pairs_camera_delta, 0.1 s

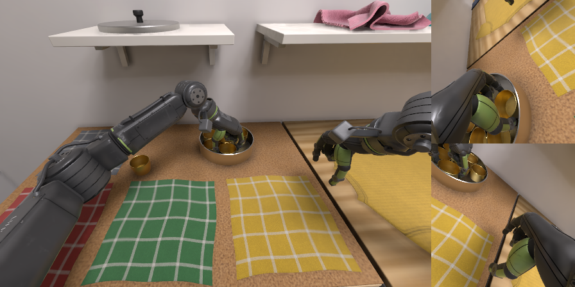R 267 60 440, 0 78 62, -5 -62 78, 42, tips 15 7 124, 15 86 126, 6 44 74, -10 40 66, -22 40 59. L 40 16 586, -2 73 68, -98 13 -17, 35, tips 15 -12 124, 15 -79 125, 6 -45 63, -10 -43 56, -22 -42 51. Base. Head -3 38. Camera 1221, 0 -79 -62

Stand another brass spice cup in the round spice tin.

R: grip=-1 thumb thumb_x=+0 thumb_y=-1 thumb_z=+0 index index_x=-1 index_y=+1 index_z=+0 middle middle_x=+0 middle_y=+0 middle_z=+0 ring ring_x=+0 ring_y=+0 ring_z=+0 little little_x=+0 little_y=+0 little_z=+0 | L: position x=+0 y=+4 z=+2 grip=-14 thumb thumb_x=+0 thumb_y=-4 thumb_z=-1 index index_x=+0 index_y=+4 index_z=+0 middle middle_x=+0 middle_y=+0 middle_z=+0 ring ring_x=+0 ring_y=+0 ring_z=+0 little little_x=+0 little_y=+0 little_z=+0 | base forward=+0 left=+0 turn_left=+0.0
